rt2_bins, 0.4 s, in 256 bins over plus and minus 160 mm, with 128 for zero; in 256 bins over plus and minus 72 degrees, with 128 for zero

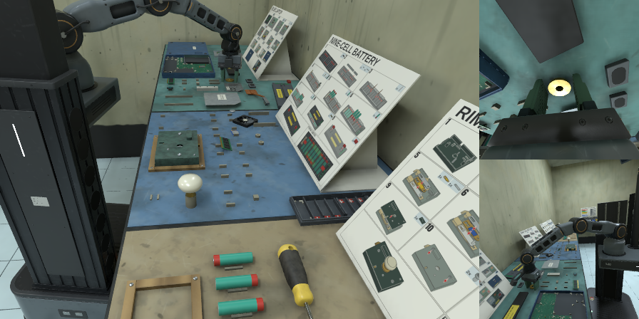R 457 -475 814, 0 0 -100, -6 -100 0, 45. Base. Camera -908 -577 1225, 86 3 -51, 6 -100 4

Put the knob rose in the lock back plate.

0 128 128 134 128 128 128 242 128 128 128
